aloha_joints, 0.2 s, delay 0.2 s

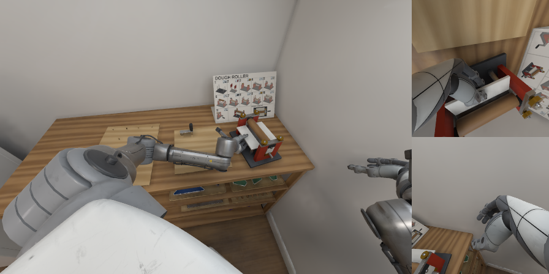R joints 27 35 -30 140 6 -101 111, 587 -187 307, 50 50 -70, 70 -71 -1, 50, tips 13 18 134, 25 84 135, 6 84 136, -11 84 132. L joints 27 43 -58 105 -3 -56 -118, 689 200 94, 98 -22 -4, 1 -12 99, 2, tips 17 -41 134, 25 -60 136, 7 -59 135, -11 -57 130. Torso joints 851. Base. Head 36 47. Camera 120 47 689, 55 40 -73, 59 -81 0
[0.476, 0.750, -1.021, 1.832, -0.048, -0.973, -2.058, 0.02, 0.017, -0.041, 0.134, 0.025, -0.060, 0.136, 0.007, -0.059, 0.135, -0.011, -0.057, 0.130, 0.468, 0.618, -0.526, 2.447, 0.106, -1.764, 1.936, 0.48, 0.013, 0.018, 0.134, 0.025, 0.084, 0.135, 0.006, 0.084, 0.136, -0.011, 0.084, 0.132, 0.851, 0.000, 0.000, 0.000, 0.630, 0.819]

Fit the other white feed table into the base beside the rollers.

[0.476, 0.747, -1.022, 1.828, -0.051, -0.972, -2.058, 0.04, 0.017, -0.039, 0.134, 0.025, -0.060, 0.136, 0.006, -0.059, 0.135, -0.011, -0.058, 0.130, 0.468, 0.618, -0.525, 2.447, 0.106, -1.764, 1.936, 0.48, 0.013, 0.018, 0.134, 0.025, 0.083, 0.136, 0.006, 0.084, 0.136, -0.011, 0.084, 0.132, 0.851, 0.000, 0.000, 0.000, 0.628, 0.819]
